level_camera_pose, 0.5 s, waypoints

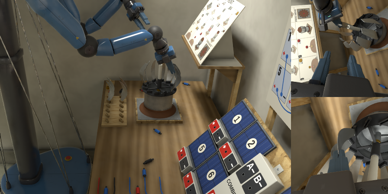R 164 613 1383, 46 88 12, -89 46 2, 0. L 14 445 1585, 55 59 -59, -50 80 33, 38. Base. Camera 893, 2 49 87, 100 -4 0
R541653596546588512411546502000 L504611646555559441450580533038 B500500500

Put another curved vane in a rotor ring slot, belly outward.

R544653600541588523413546479000 L503611646 B501500500
